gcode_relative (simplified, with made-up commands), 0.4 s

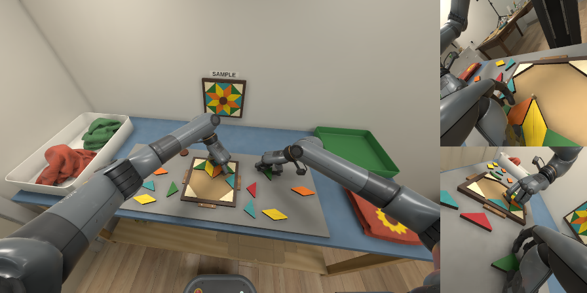R 545 -216 21, -1 0 -100, 42 91 -1, 19, tips 17 21 108, 26 69 108, 6 44 74, -13 40 66. L 556 3 31, 0 0 -100, 67 75 -1, 23, tips 17 -19 108, 26 -73 109, 6 -45 64, -14 -43 57. Base. Camera 130 0 632, 68 0 -73, -1 -100 0

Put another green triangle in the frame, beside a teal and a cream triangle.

T1 G91 G1 X0.2 Y-0.1 Z6.3 A0.0 B0.0 C0.0 S3.8
T1 M100 (thumb) -0.6 3.0 0.2
T1 M100 (index) -1.2 -1.0 0.7
T1 M100 (middle) 0.0 0.1 -2.2
T1 M100 (ring) 0.0 0.1 -2.1
T2 G91 G1 X0.2 Y0.1 Z6.7 A0.0 B0.0 C0.0 S25.7
T2 M100 (middle) 0.0 0.3 5.0
T2 M100 (ring) 0.2 0.5 5.0
